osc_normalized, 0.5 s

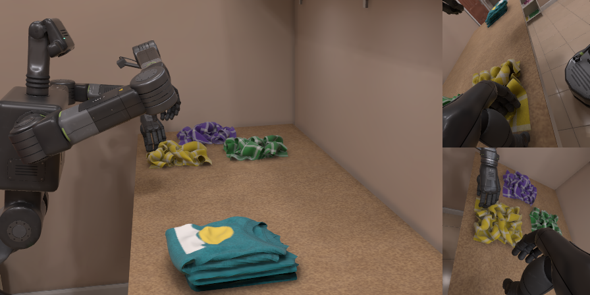R 402 103 203, -8 -12 -99, 57 81 -14, 42, tips 15 19 124, 21 75 125, 4 75 125, -12 76 122, -28 78 109. L 380 382 19, 1 -5 -100, -21 98 -5, 44, tips 15 -18 124, 21 -76 126, 4 -76 125, -12 -77 122, -27 -79 109. Base. Camera 261 -1638 576, 18 95 -27, 98 -20 -4

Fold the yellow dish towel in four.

[-0.001, 0.000, 0.001, 0.000, 0.000, 0.000, 0.13, 0.000, 0.000, 0.000, 0.000, 0.000, 0.000, 0.000, 0.000, 0.000, 0.000, 0.000, 0.000, 0.000, 0.000, 0.000, 0.000, 0.002, -0.021, 0.000, 0.000, 0.000, 0.20, 0.004, -0.016, -0.005, 0.000, 0.020, -0.006, 0.000, 0.003, -0.004, 0.000, 0.044, 0.000, 0.000, 0.045, 0.000, 0.000, 0.000, 0.000]
